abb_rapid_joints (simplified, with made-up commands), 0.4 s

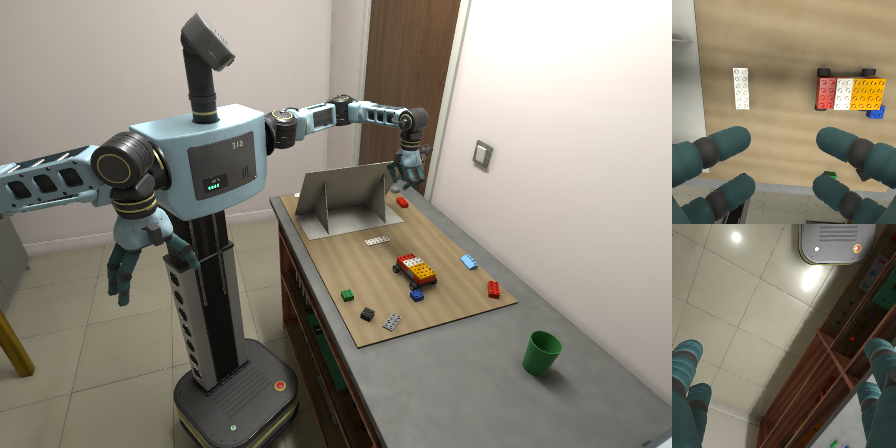R joints 153 79 -128 123 -67 105 133, 349 -320 1253, 0 0 -100, 0 100 0, 112, tips 19 -66 131, 19 66 131, -19 66 131, -19 -66 131. L joints 80 95 -72 104 -88 97 -13, 383 488 1156, 1 0 -100, 92 -39 1, 39, tips 19 27 112, 19 -28 112, -19 -27 112, -19 28 113. Torso joints 838. Base. Camera 919 -519 1702, -53 66 -53, 76 65 4
T_ROB_R: MoveAbsJ [153.4,79.4,-127.7,123.3,-67.4,105.2,133.3], v10, fine, tool0;
T_ROB_R: g_MoveTo 111.7;
T_ROB_R: Set_thumb [18.6,-65.9,131.2];
T_ROB_R: Set_index [18.6,65.7,131.2];
T_ROB_R: Set_middle [-18.6,65.7,131.2];
T_ROB_R: Set_ring [-18.6,-65.7,131.2];
T_ROB_L: MoveAbsJ [79.7,94.6,-71.5,104.2,-87.6,96.8,-13.0], v10, fine, tool0;
T_ROB_L: g_MoveTo 38.9;
T_ROB_L: Set_thumb [18.5,27.1,112.1];
T_ROB_L: Set_index [18.6,-28.0,112.2];
T_ROB_L: Set_middle [-18.6,-27.2,112.1];
T_ROB_L: Set_ring [-18.6,27.6,112.5];
Set_torso [838.5];
Set_base [0.0,0.0,0.0];

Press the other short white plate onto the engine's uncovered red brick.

T_ROB_R: MoveAbsJ [153.4,79.2,-127.7,123.2,-67.4,105.1,133.3], v10, fine, tool0;
T_ROB_L: MoveAbsJ [86.2,97.1,-68.8,103.9,-85.3,106.5,-15.5], v150, fine, tool0;
T_ROB_L: g_MoveTo 39.7;
T_ROB_L: Set_thumb [18.5,28.3,112.1];
T_ROB_L: Set_index [18.6,-28.7,111.9];
T_ROB_L: Set_middle [-18.6,-28.4,112.1];
T_ROB_L: Set_ring [-18.6,28.0,112.5];
Set_base [-0.1,0.0,0.0];
